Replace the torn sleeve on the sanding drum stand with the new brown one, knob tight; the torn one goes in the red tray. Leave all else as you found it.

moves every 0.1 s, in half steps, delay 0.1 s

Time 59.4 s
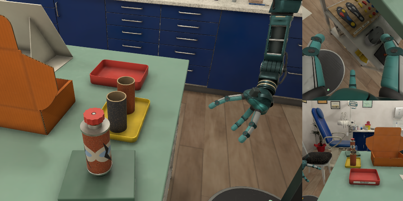C535 R572630410432570480482510598148t500416653i573542653m427542653e608526447

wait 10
B502500496
B508500484
B515500468
B522499453
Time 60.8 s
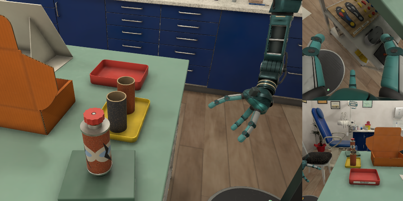C535 R572630411431570482483509598148t500416653i573542653m427542653e608526448

B528499442
B533498434
B535498429
R501500503 B535498428
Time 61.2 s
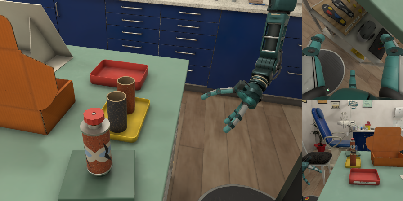C535 R566630423429570493499509600148t500416653i573542653m427542653e608526454

B533498432
B530498439
B525499450
B518499464
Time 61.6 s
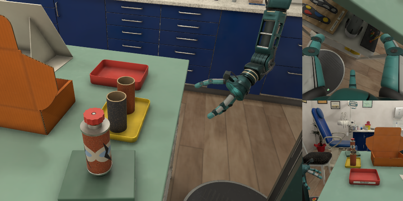C535 R561630440429570507520510598148t500416653i573542653m427542653e608526461

B510499479
hold
R500498496
hold
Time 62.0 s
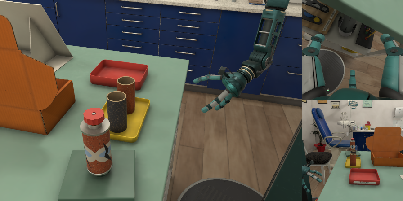C535 R560630447430570513527510596148t500416653i573542653m427542653e609526464

R501500498
hold
hold
hold
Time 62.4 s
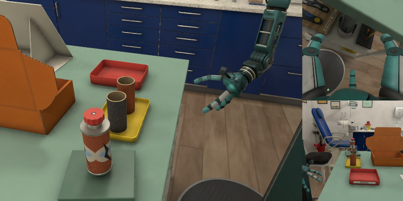C535 R561630446430570513527509596148t500416653i573542653m427542653e609526464

hold
R497498493500504500500t500502500i499499500m501499500 B500500500
R494494487497508501500t500507500i494497500m506497500
R487488476493514500500t500512500i490494500m510494500
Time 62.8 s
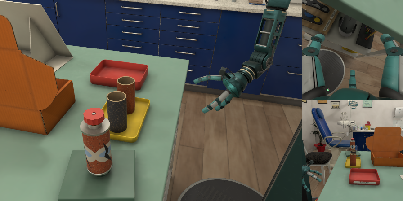C535 R560630445430570513528509596148t500416653i572542653m428542653e609526464

R480484467489520498500t500511500i490494500m510494500
R476482458487524499500t500508500i491495500m509495500
R475478452486526501500t500505500i491495500m509495500
R472476449484526500500t500504500i491495500m509495500
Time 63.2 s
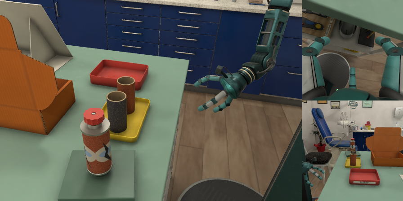C535 R557627439433572518541516590124t500430653i561535653m439535653e611526463

R472476449484526500500t500506500i491495500m509495500
R470474449484526500500t500507500i491495500m509495500
R467472450481526500500t500508500i490494500m510494500
R465470449481524500500t500508500i490494500m510494500
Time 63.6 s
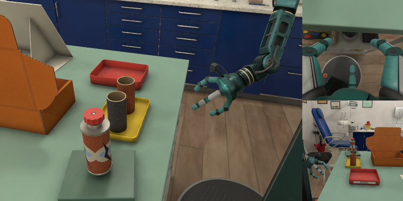C535 R551622428437574522557526578102t500437653i550529653m450529653e615527459

R463468450483524501500t500508500i490494498m510494498
R461468451482524503500t500508500i490494492m510494492
R459466452482522503500t500508500i490494488m510494488e500518472
R457464456482522503500t500510498i490494486m510494486
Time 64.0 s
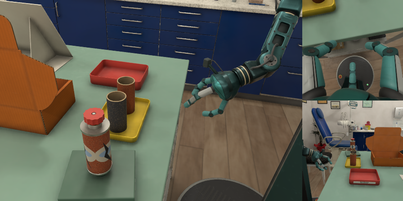C535 R543615417440577523570536561076t500447653i537521650m463521650e617531453

R454462456482522503500t500512492i496498493m504498493
R452460460484524504500t500512488i497498495m503498495
R451460461485524502500t500512486
R449458465485522502500t500510496i493496496m507496496
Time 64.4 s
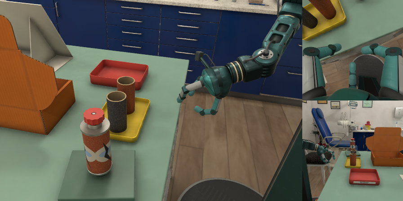C535 R533607408442579522578545543052t500461645i528516638m472516638e615535446

R447456468484522504500t500498502i500500499m500500499
R447454468485522505500t500499499i501501501m499501501
R447454471486522503500t500502497i497498499m503498499
R445454474486524503500t500509496i490494495m510494495
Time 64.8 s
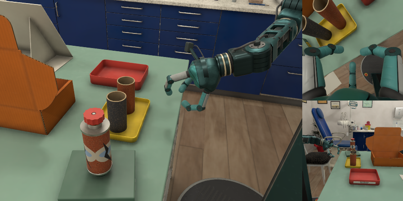C535 R522598401444580522583551524046t500466641i526515636m474515636e612540437

R443452478486524503500t500501498i502501501m498501501
R443452478487522502500
R445452479487522502500i507504503m493504503
R446452482487522502500
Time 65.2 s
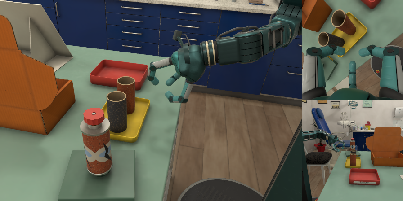C535 R510588395447581523584554504041t500470637i524514636m476514636e605545426

R447454483487522502500
R447454483488520500500
R447456483488520500500
R450458482487522499500
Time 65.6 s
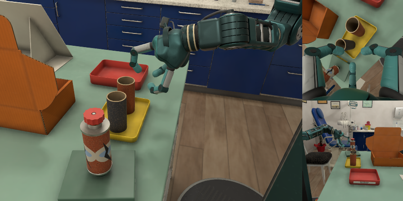C535 R499578391450583524583554485046t500469637i527516636m473516636e593549416

R452460478488522497500
R454464475486520496500
R455466473486520496500
R456468469484520495500
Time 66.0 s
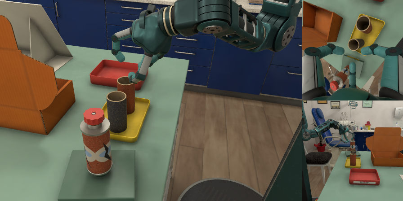C535 R488569387455587523580550467046t500469637i527516636m473516636e579549405

R458470465482520494500
R460474462484520492500
R463478457484520492500
R466480452483520490500
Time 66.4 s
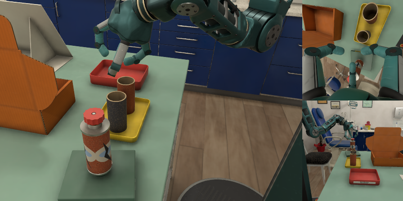C535 R479563379462591518576541450046t500469637i527516636m473516636e564545395

R470482449483520490500
R473484444484520488500
R478488440483520485500
R483490439484520484500
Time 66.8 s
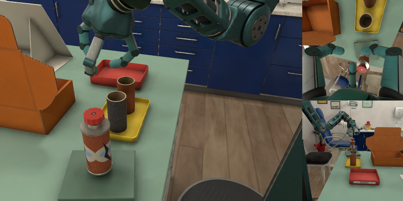C535 R473560368472595511570528434046t500469637i527516636m473516636e550537385

R490494436486520485500
R497496435487520483500
R504496435488520481500
R510498441491520480500
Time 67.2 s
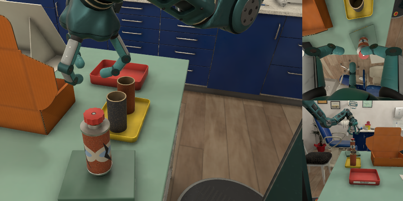C535 R471559354485599504561513422046t500469637i527516636m473516636e540527375

R514500450492518481500
R513500463497514486500
R510500480498510492500
R507500492
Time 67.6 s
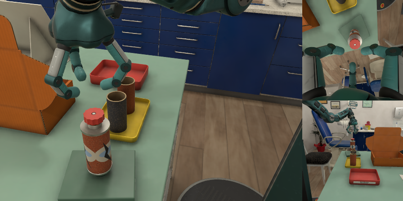C535 R473559343498600501551501414046t500469637i527516636m473516636e534517368

R503498499
hold
hold
hold
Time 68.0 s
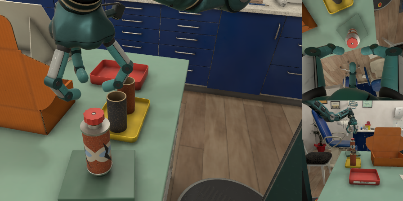C535 R474558342500600500549500413046t500469637i527516636m473516636e533516367

R500502500500502500500i499499500m501499500
R500506500500508500500t500502499i496498498m504498498
R501510503500514500500t500499500i499499500m501499500
R500514504500520500500t500501500i501500501m499500501
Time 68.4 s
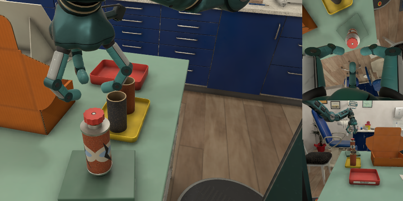C535 R474559342500600500545500411042t500469636i525514636m475514636e533515367

R501520505500526500500t500499500i502501501m498501501
R502528504500530500500t500501500
R501538503500526500500
R501546503500518500500
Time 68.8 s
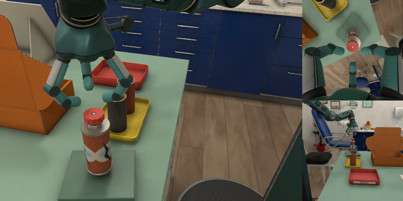C535 R475565343500600500527500404045t500469637i527515636m473515637e532514367

R501548503500510500500
R502544501t500499500
R500532500
R500522500t500503500i498499500m502499500
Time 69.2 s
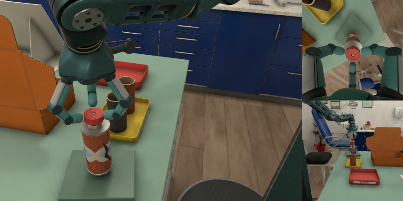C535 R475574343500600500521500402045t500469637i527515636m473515636e531512366

R500510500500498500500t500506500i493496500m507496500
R500502500500496500500i491495500m509495500
Rt500504500i496497500m504497500
R500500500500498500500t500499500i499499499m501500499
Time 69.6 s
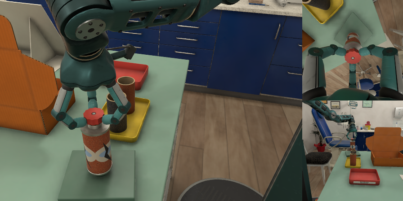C535 R475576343500600500523500403035t500474637i523513638m478512637e531512366

Rt500504497i492496495m507496495
Rt500509494i486492490m514492490
R500500500500492500500t500511493i483490488m516491489
R500498500498456499500t500509495i485491490m514492491
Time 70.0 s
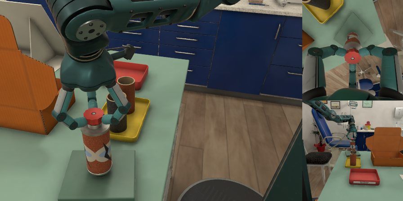C535 R475577343500600500524500403032t500475635i522513636m479512636e531513366

R499498502498416499500t500505498i490494495m509495496
R499498502499394502500t500504498i491495495m507496496
R499498502499390502500m508495496
R499500502500390500500t500506497i489494494m509495494
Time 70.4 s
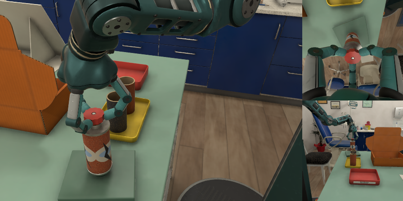C535 R475576343500600500576499435033t500475636i522513636m479512636e538523372

R498500503500388500500i489493493m510494494
R498500503499388502500
R498500503499396502500t500504498i492495495m508495496
R498500503499430502500t500501500i497498499m503498499
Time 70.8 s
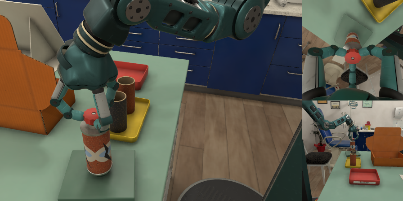C535 R475577343500600500599500511033t500475635i522513636m479512636e545533381

R496500502500470500500t500499500i501500500m499500500
R497500501498496499500t500499500i501501500
R499500502499512497500t500498499i502501499m499501499
R501502503499550497500t500498499
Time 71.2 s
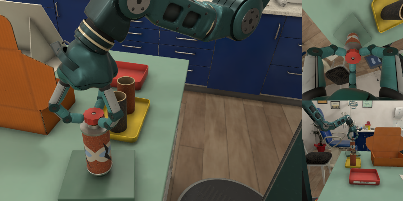C535 R475576343499600500595501532036t500474636i523513637m477513637e546534384

R500502500501588498500t500498500i501501500
R500502500500608500500t500499500
R498500499500612500500
R498500499500610500500
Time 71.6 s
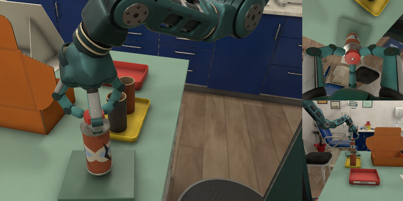C535 R475577344500600499595500468039t500472635i524514636m476514636e544531379

R498498499503610499500
R500500500501612498500
R500498500500604500500t500503501i498499500m500500501
R499498502502568501500t500501501i498499499m501499500
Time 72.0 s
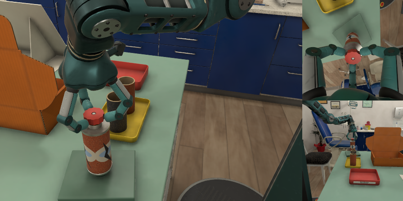C535 R475577343500600499541499409039t500472635i525514636m477514636e535520369

R500498500503520499500t500503499i495497497m505497498
R500500500500460500500t500505497i491495495m508495495
R501500498498412499500t500507497i489494494m510494494
R502498501498392499500t500505498i491495495m507496496
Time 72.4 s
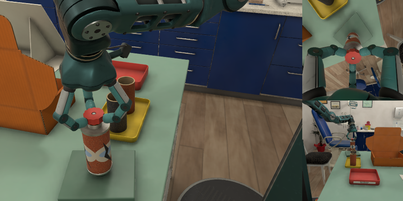C535 R475577343500600500543500410034t500475635i523513636m479512635e533516368

R501498503500388500500t500505498i491495495m507496496
R501498503499388502500
R501498503499388502500
R501498503499388502500
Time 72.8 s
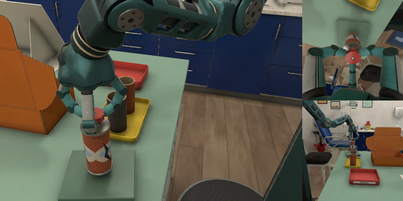C535 R475577343501600500596499471033t500476635i522513636m479512635e542529376

R498498503499394502500t500504498i493496496m506497497
R498498503497430501500t500501499i498499499m502499499
R498498503497472501500t500499500i501500500m499500500
R498498503498496499500t500499500i501501500
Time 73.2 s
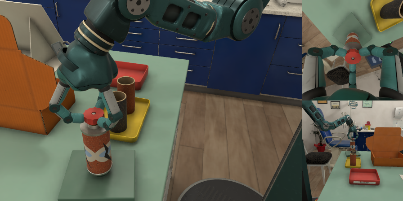C535 R475576343500600500595500532034t500475635i523513636m478513635e546534383

R499500502498512499500t500498500i501501500m499500500
R499500502498550499500
R502500501501588498500t500499500
R500500500500606500500m501499499
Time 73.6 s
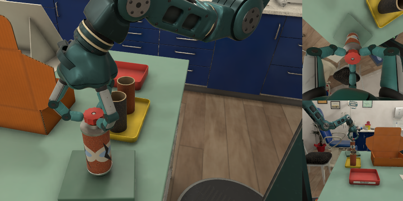C535 R475576344500600500600500509038t500473635i524514636m476514636e545534382

R498500496500612500500
R498500499500612500500
R498500499503610499500m502499499
R500500500503610499500
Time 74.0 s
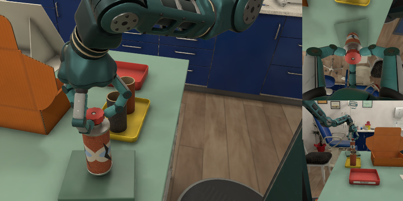C535 R475577343500600499574499433038t500473635i524514636m477514635e540527374

R500498500500602500500t500502501i498499500m499501501
R499498502500568500500t500501500i498499499m501499500
R499498502500522500500t500504499i494497497m505497498
R500498500500460500500t500505497i491495495m508495496
